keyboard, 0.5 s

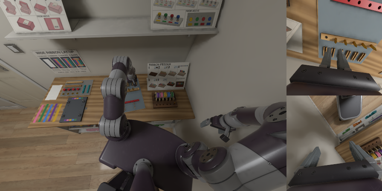R 418 607 129, 0 100 0, -93 0 36, 94. L -111 787 611, -4 98 18, -98 0 -22, 22. Base. Head 21 59. Camera 915, 0 86 51, 100 0 0

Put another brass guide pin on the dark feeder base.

L> a4 f33 w1
